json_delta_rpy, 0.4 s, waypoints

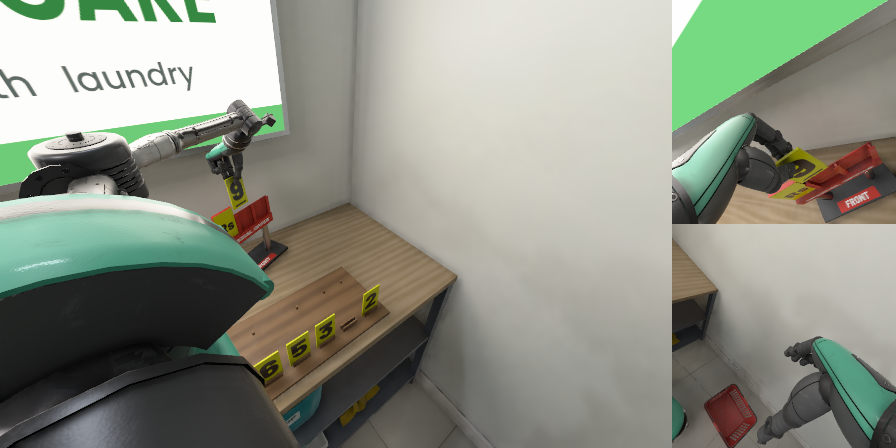R 249 -292 579, 0 0 -100, 99 17 0, 96, tips 15 -12 123, 21 106 124, 4 106 125, -13 107 122, -28 104 102. L 300 784 342, -4 4 -100, 30 -95 -5, 0, tips 15 -37 123, 24 -52 125, 7 -51 125, -10 -41 58, -21 -40 52. Base. Head 48 36. Camera 60 65 686, 54 60 -59, 74 -67 0

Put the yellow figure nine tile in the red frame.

{"right": {"position": {"x": 0.4, "y": -0.1, "z": -0.1}, "rotation": {"roll": 0.1, "pitch": -0.1, "yaw": -0.5}, "thumb": {"thumb_x": 0.0, "thumb_y": 0.1, "thumb_z": 0.0}}, "left": {"position": {"x": 6.0, "y": -0.4, "z": -11.2}, "rotation": {"roll": 2.0, "pitch": 1.9, "yaw": -1.3}, "thumb": {"thumb_x": 1.0, "thumb_y": -10.0, "thumb_z": -2.8}, "index": {"index_x": -1.3, "index_y": 4.9, "index_z": -1.9}, "middle": {"middle_x": -0.9, "middle_y": 5.9, "middle_z": -3.0}, "ring": {"ring_x": -0.2, "ring_y": -0.4, "ring_z": 0.2}, "little": {"little_x": 0.1, "little_y": 0.6, "little_z": -0.3}}, "base": {"forward": 0.3, "left": 0.0, "turn_left": 0.0}, "head": {"pan": -0.1, "tilt": -0.1}}
